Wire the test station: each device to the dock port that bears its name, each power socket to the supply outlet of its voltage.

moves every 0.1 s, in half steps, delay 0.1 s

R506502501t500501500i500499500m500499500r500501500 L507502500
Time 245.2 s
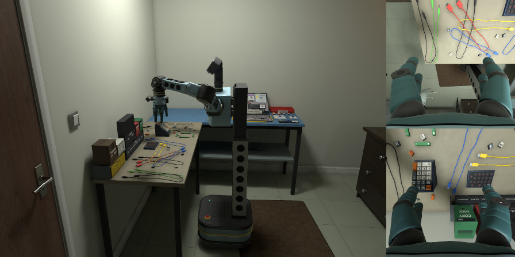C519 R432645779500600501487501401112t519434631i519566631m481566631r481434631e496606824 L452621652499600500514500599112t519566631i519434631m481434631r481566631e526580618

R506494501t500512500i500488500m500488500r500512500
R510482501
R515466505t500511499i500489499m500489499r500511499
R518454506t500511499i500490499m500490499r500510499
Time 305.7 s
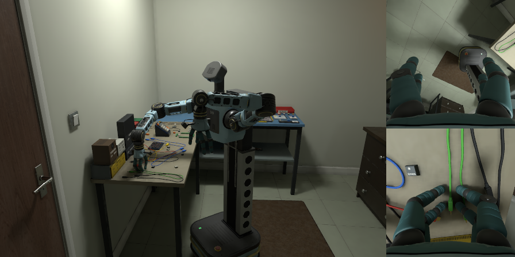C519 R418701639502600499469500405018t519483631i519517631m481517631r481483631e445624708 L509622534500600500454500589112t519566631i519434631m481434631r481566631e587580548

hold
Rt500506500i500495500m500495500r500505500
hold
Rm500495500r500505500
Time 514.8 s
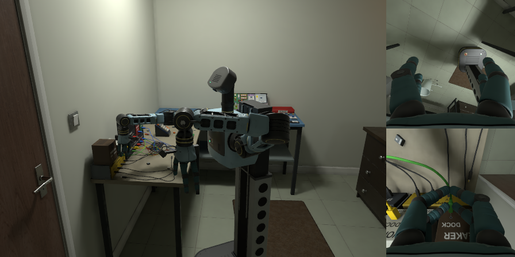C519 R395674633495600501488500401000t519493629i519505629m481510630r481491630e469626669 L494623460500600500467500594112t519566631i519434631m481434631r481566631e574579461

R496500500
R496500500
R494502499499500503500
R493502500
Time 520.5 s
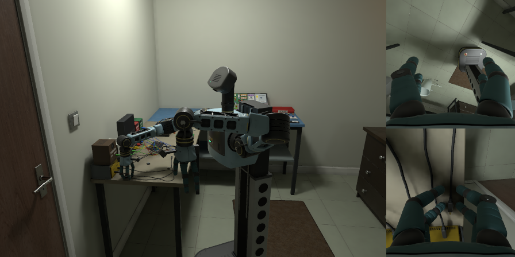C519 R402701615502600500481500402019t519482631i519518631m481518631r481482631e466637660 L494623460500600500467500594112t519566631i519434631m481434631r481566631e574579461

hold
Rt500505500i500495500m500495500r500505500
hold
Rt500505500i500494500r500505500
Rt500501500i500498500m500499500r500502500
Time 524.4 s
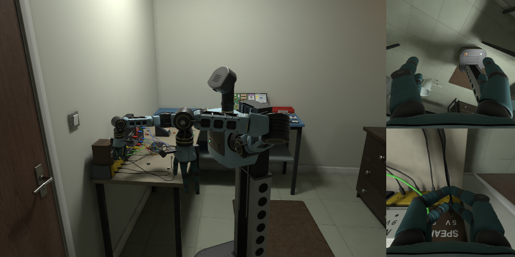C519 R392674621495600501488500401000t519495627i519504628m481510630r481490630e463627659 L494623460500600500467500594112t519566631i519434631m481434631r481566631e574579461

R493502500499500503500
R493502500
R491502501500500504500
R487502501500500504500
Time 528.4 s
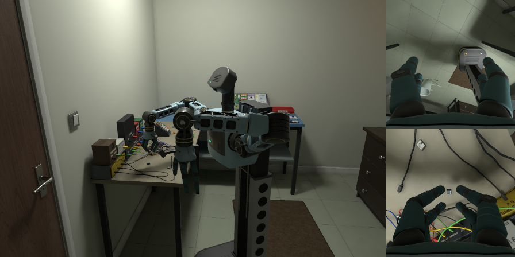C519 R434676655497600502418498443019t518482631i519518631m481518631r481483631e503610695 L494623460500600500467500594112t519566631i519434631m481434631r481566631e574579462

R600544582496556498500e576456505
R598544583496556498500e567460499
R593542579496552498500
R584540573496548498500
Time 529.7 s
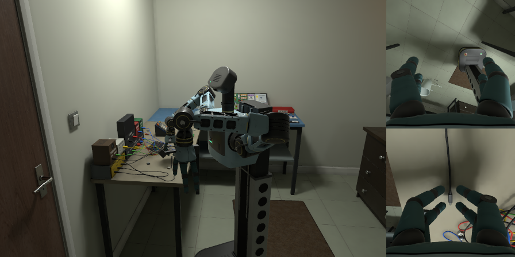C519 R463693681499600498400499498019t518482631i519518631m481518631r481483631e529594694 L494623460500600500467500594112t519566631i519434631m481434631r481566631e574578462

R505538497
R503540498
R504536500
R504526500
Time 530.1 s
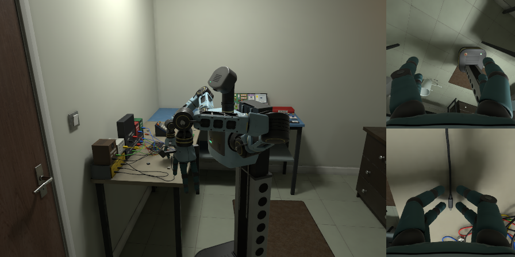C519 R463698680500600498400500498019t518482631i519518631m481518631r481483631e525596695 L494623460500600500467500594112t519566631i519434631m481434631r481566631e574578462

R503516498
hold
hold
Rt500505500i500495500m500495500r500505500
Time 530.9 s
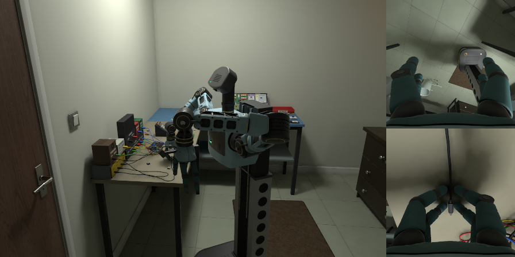C519 R463702680500600499400500498011t518487631i519514631m481514631r481485631e523597695 L494623460500600500467500594112t519566631i519434631m481434631r481566631e574578462

Rt500510496i500486494m500485494r500515494
Rt500514494i500479490m500479490r500522490
R504500500t500511495m500479490r500521490
Rr500521490
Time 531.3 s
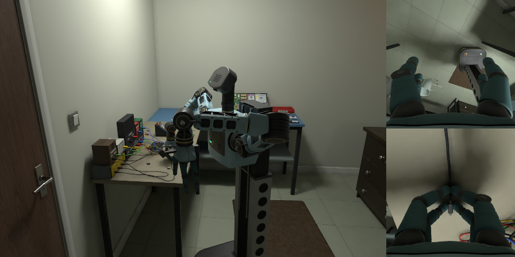C519 R463702680500600499400500498000t518493629i519507629m481511630r481489630e523597695 L494623460500600500467500594112t519566631i519434631m481434631r481566631e574578462

hold
hold
R503484498t500518489i500474483m500468480r500531480
R504462495t500528480i500462467m500457464r500543464
R504430491i500462466m500457463r500543463
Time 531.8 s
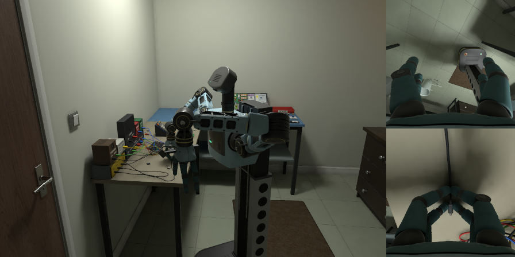C519 R463701680500600498400500498000t518493629i519506628m481510630r481490630e524597695 L494623460500600500467500594112t519566631i519434631m481434631r481566631e574578462

R503406486m500457462r500543462e527488495
R503388482e532490495
R500380477500496500500e526496496
R485380467499486498500
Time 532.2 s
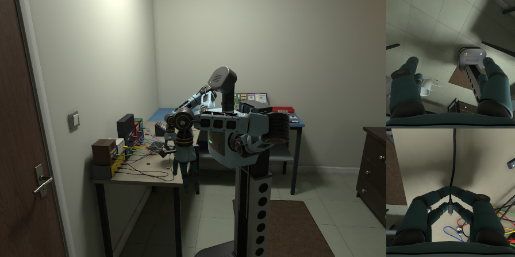C519 R463687678499600499400499498000t518495628i519505628m481510630r481490630e531593694 L494623460500600500467500594112t519566631i519434631m481434631r481566631e574579462

R467388457499474498500
R451392448499464498500
R447394444500460500500
R444396443498460501500
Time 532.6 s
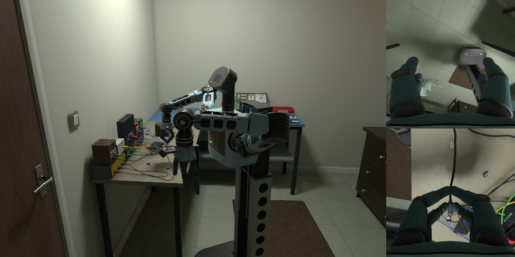C519 R457665671500600499402500482000t518495628i519505628m481510630r481490630e533593694 L494623460500600500467500594112t519566631i519434631m481434631r481566631e573578462

R446402446498460501500
R441426454500458500500
R435454463501454502500
R417484469501444502500
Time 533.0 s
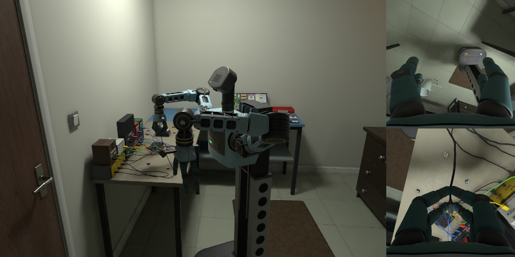C519 R447649662500600499409500459000t518495628i519505628m481510630r481490630e521597695 L494623460500600500467500594112t519566631i519434631m481434631r481566631e574578462

R401502472502434503500
R389512472504428502500
R384516472505426504500
R386526474503426505500
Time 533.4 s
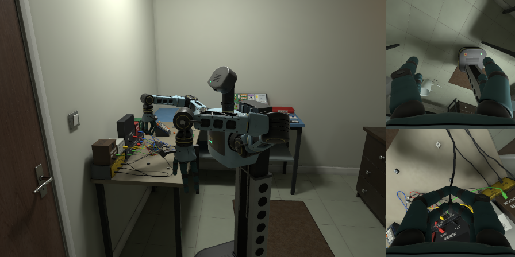C519 R432648658500600500427500432000t518495628i519505628m481510630r481490630e501608694 L494623460500600500467500594112t519566631i519434631m481434631r481566631e574578462

R388540475503426505500
R397562477503432505500
R405580479504438507500
R424590483504450507500
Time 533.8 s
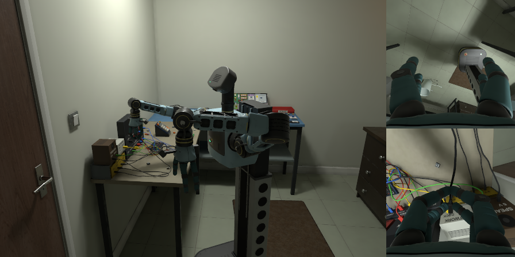C519 R409656654498600500466499406000t518495628i519505628m481510630r481490630e482623683 L494623460500600500467500594112t519566631i519434631m481434631r481566631e574579461

R443588488501462506500
R468576494500476504500
R488562496
R499540498502496503500
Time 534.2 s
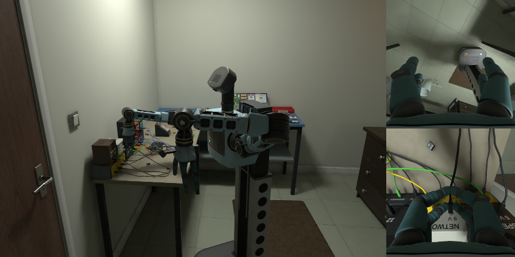C519 R399670652496600500487499401000t518495628i519505628m481510630r481490630e476629676 L494623460500600500467500594112t519566631i519434631m481434631r481566631e574579461

hold
hold
hold
hold
R503500498
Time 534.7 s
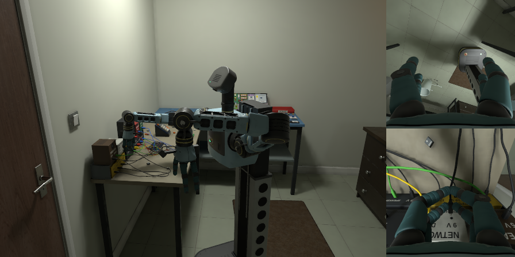C519 R399674652495600501488500401000t518495628i519505628m481510630r481490630e476631676 L494623460500600500467500594112t519566631i519434631m481434631r481566631e574579461

R501502497
R497502495499500503500
R493502497
R494500499
R496500500
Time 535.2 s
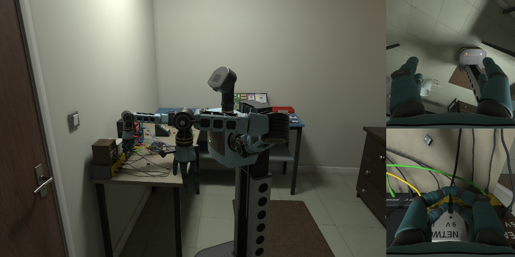C519 R397674652495600501488500401000t518495628i519505628m481510630r481490630e475631675 L494623460500600500467500594112t519566631i519434631m481434631r481566631e574579461

R498500501
R498500501
R496500500
R494502501
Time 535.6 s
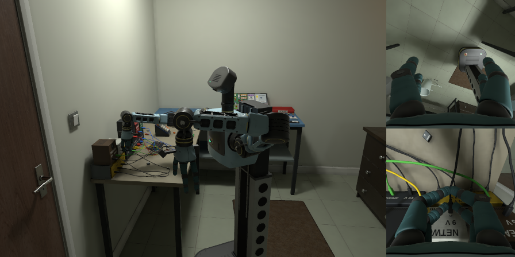C519 R396674652494600501488500401000t518495628i519505628m481510630r481490630e474631674 L494623460500600500467500594112t519566631i519434631m481434631r481566631e574579461

R493502500499500503500
R491502501500500504500
R489504502501500506500
R487504501
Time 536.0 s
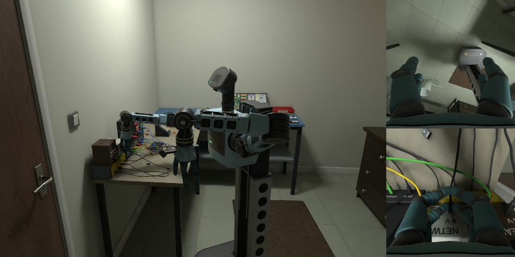C519 R394674652494600501488500401000t518495628i519505628m481510630r481490630e473631673 L494623460500600500467500594112t519566631i519434631m481434631r481566631e574578461

R485504502500500504500
R487502501
R485502502
R480504503
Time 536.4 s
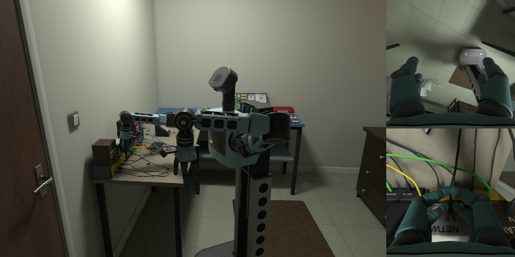C519 R393674652492600501488500401000t518495628i519505628m481510630r481490630e472632672 L494623460500600500467500594112t519566631i519434631m481434631r481566631e574578462

R479504504
hold
hold
R496508500500500500500 L494504501
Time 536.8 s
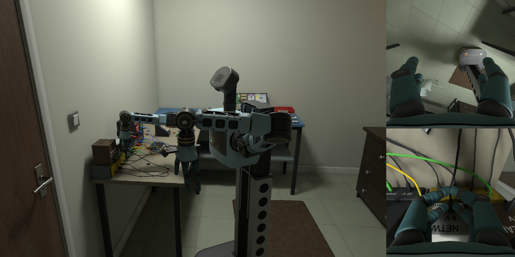C519 R393674653493600501489500401000t518495628i519505628m481510630r481490630e471632670 L495623460499600500467500594112t519566631i519434631m481434631r481566631e573578462

R496506500499500503500
hold
hold
hold
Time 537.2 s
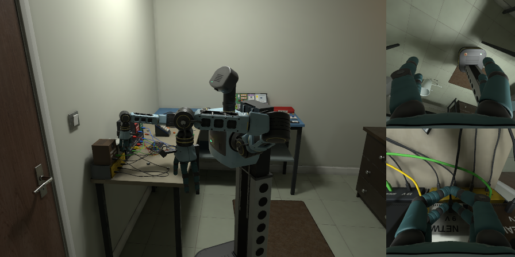C519 R393674653493600501489500401000t518495628i519505628m481510630r481490630e472632671 L494623460500600500467500594112t519566631i519434631m481434631r481566631e573578462

hold
R499504498499502503500t500525482i500463467m500458463r500543463
R503504498t500518488i500471478m500465475r500535475
Rt500503498i500491495m500486493r500515493
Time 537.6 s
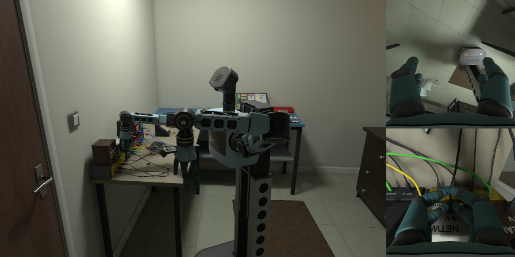C519 R393674653492600501489500401000t518495628i519505628m481510630r481490630e472632672 L494623460500600500467500594112t519566631i519434631m481434631r481566631e573578462

R503504498t500492503i500508503m500503501r500498501
Rt500490503i500511503m500506501r500495501
Rt500490503
Rt500495501r500497500
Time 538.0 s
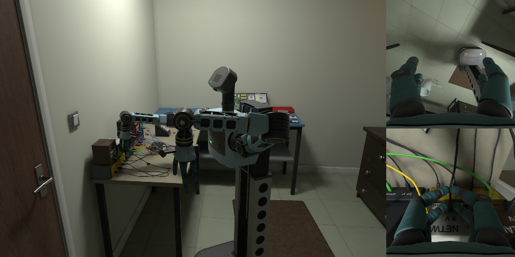C519 R393674652491600501488500401005t519488630i519510630m481512631r481487631e473632673 L494623460500600500467500594112t519566631i519434631m481434631r481566631e573578462

R509494499t500494500i500507501m500507500r500494500
R516478500t500494500i500508500m500507500r500493500
R523462500500498500500
R537458508500488496500i500504500
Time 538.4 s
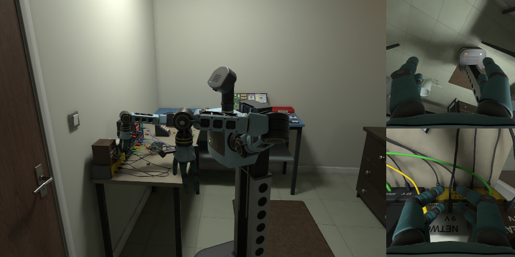C519 R393673652491600501488500401023t519480631i519519631m481519631r481481631e473631673 L494623460500600500467500594112t519566631i519434631m481434631r481566631e574578462

R553466514499474491500
R578480527501454483500
R597492536503438477500
R612504544506426471500
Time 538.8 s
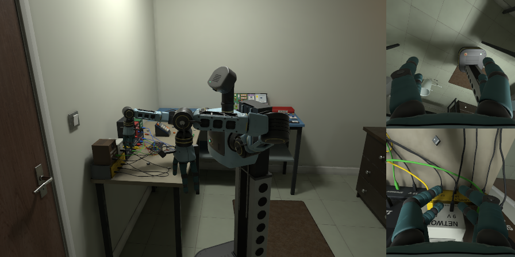C519 R400667654495600500501500400029t519478631i519522631m481522631r481478631e477629678 L494623460500600500467500594112t519566631i519434631m481434631r481566631e574578462

R615514547507422470500
R612524544511424472500
R604530539513430476500
R582542530512444481500
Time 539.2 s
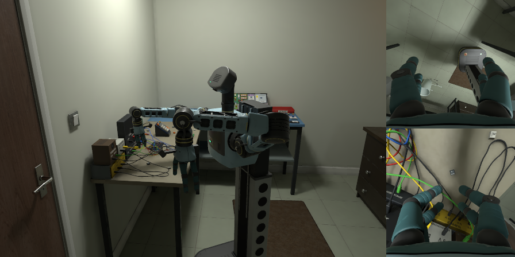C519 R419669662510599506544501410029t519478631i519522631m481522631r481478631e487622687 L494623460500600500467500594112t519566631i519434631m481434631r481566631e574578462

R557556521508462486500
R532578511505478492500
R515590505
R506586501
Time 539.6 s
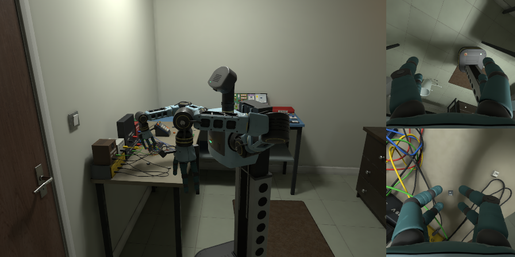C519 R430678666516597516566501425029t519478631i519522631m481522631r481478631e493618691 L494623460500600500467500594112t519566631i519434631m481434631r481566631e574578462

R504570500500500500500
R504542500
hold
hold
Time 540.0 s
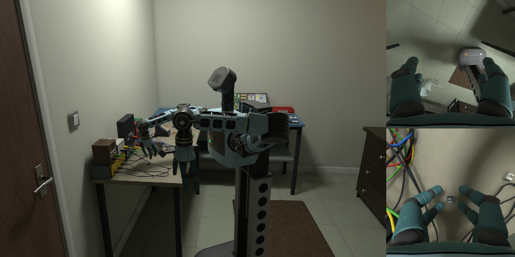C519 R430691667517597516567500426029t519478631i519522631m481522631r481478631e492621690 L494623460500600500467500594112t519566631i519434631m481434631r481566631e574578462

hold
R504500500
hold
R504508500500502500500
R500520500500506500500
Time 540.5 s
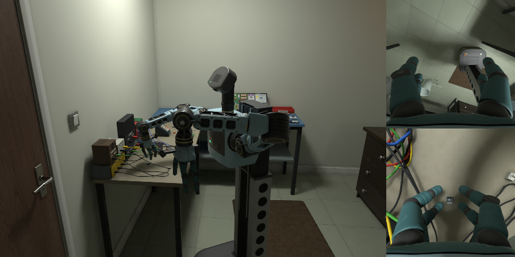C519 R430691667517597516567501426029t519478631i519522631m481522631r481478631e492621690 L494623460500600500467500594112t519566631i519434631m481434631r481566631e574578462

R499532498501508497500
R499540498
R501540497500504500500
R502534499
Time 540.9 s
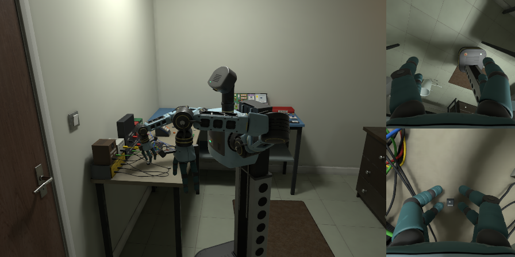C519 R429697666519597516565500424029t519478631i519522631m481522631r481478631e490624689 L494623460500600500467500594112t519566631i519434631m481434631r481566631e574578462

R504522500
hold
hold
hold
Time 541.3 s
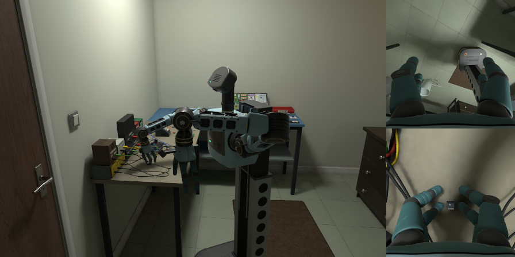C519 R429701666518597515564500423029t519478631i519522631m481522631r481478631e489626688 L494623460500600500467500594112t519566631i519434631m481434631r481566631e574578462

Rt500505500i500495500m500495500r500505500
hold
Rt500505500i500495500m500495500r500505500
Rt500505500i500495500m500495500r500505500
Rt500505500i500495500m500495500r500505500
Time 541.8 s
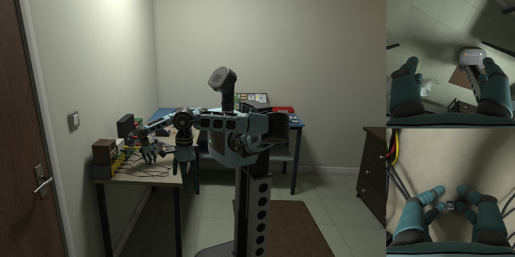C519 R429701666518597515564500423021t519482631i519519631m481519631r481481631e490626688 L494623460500600500467500594112t519566631i519434631m481434631r481566631e574578462

Rt500505500i500495500m500495500r500505500
Rt500505500i500495500m500495500r500505500
Rt500505500i500495500m500499500r500501500
Rt500505500i500495500m500500499
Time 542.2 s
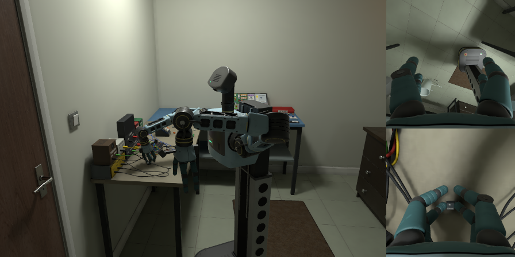C519 R429700666518597515564500423008t519489631i519512631m481514631r481485632e490626688 L494623460500600500467500594112t519566631i519434631m481434631r481566631e574578462

Rt500506500i500495500m500500499
Ri500495500
Rt500502499i500498499m500496499r500504499
Rt500502498i500496497m500494498r500507498
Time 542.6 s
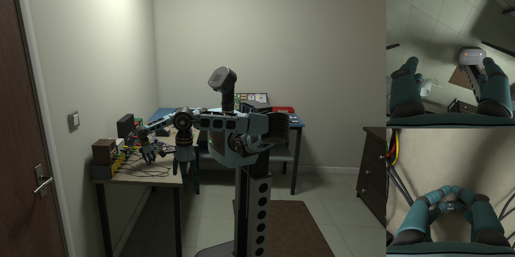C519 R429700666518597515564500423000t519494632i519508632m481515631r481485631e490626688 L494623460500600500467500594112t519566631i519434631m481434631r481566631e574578462

hold
Rt500503499i500495498m500493499r500508498
Rr500507498
Rm500493498
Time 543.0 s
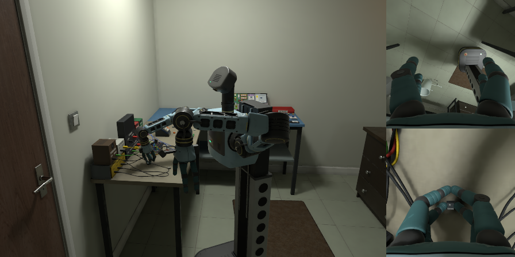C519 R429700666518597515564500423000t519494631i519507630m481514631r481486631e490626688 L494623460500600500467500594112t519566631i519434631m481434631r481566631e574578462

hold
R503502501
Rm500494498
R504494500500502500500
R506482499500504500500
R512478493500518500500
R520482487500536500500
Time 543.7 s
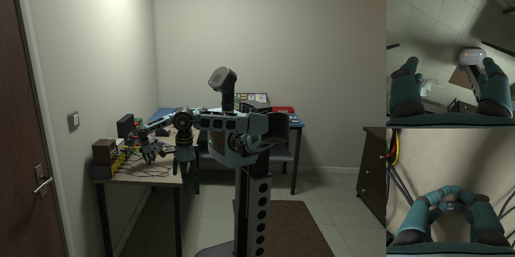C519 R429700666519597515563500423000t519495631i519507631m481513631r481486631e490626688 L494623460500600500467500594112t519566631i519434631m481434631r481566631e574578462

R531490478500558500500
R539496472500576500500
R543498467500586500500
R544498464500592500500
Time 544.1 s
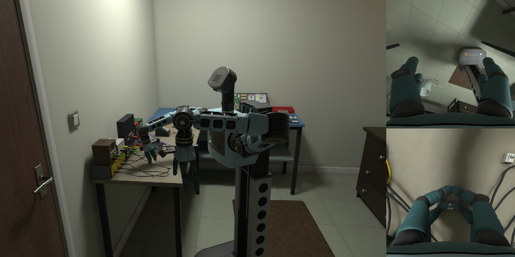C519 R433697663522597509539500408000t519495631i519507631m481513631r481486631e491623689 L494623460500600500467500594112t519566631i519434631m481434631r481566631e574578462

R540500466500586500500
R533502470500574500500
R525510480500554500500
R516520488500532500500
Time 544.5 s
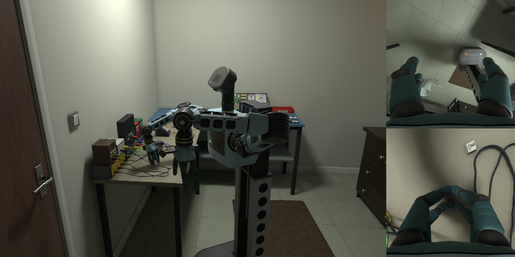C519 R439697657524597498489500401000t519495631i519507631m481513631r481486631e494619691 L494623460500600500467500594112t519566631i519434631m481434631r481566631e574578462

R509522495t500500499i500498499m500496498r500505498
R506516499498504501500t500492500i500506500m500501499r500499499
Rt500485500i500514500m500507499r500494499
Rt500484501i500515501m500508500r500492500
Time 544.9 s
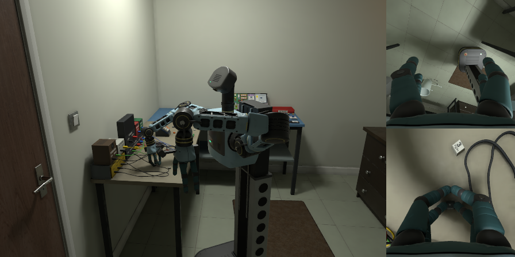C519 R441700655523597494475500403000t519492631i519508631m481514631r481485631e494618691 L494623460500600500467500594112t519566631i519434631m481434631r481566631e574578462

R504500500500500500500t500490500i500511500m500508500r500492500
Ri500505500
Rm500504500
Rm500501500r500499500
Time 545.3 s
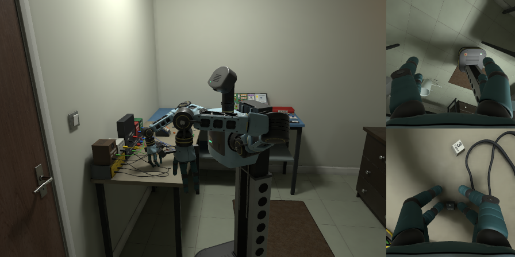C519 R441701655523597494475500403028t519478631i519522631m481521631r481478631e494618691 L494623460500600500467500594112t519566631i519434631m481434631r481566631e574578462

R504486500r500501500
R504462500r500501500
R504444500
R503436501
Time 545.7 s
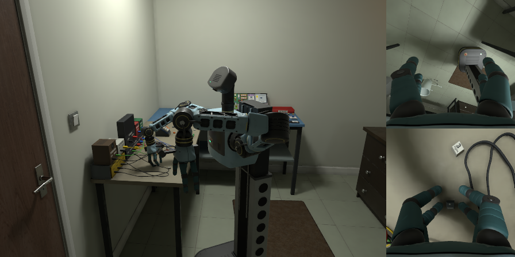C519 R441698655524597494475500403030t519477631i519523631m481523631r481477631e495617692 L494623460500600500467500594112t519566631i519434631m481434631r481566631e574578462

R504450500
hold
hold
R503498501
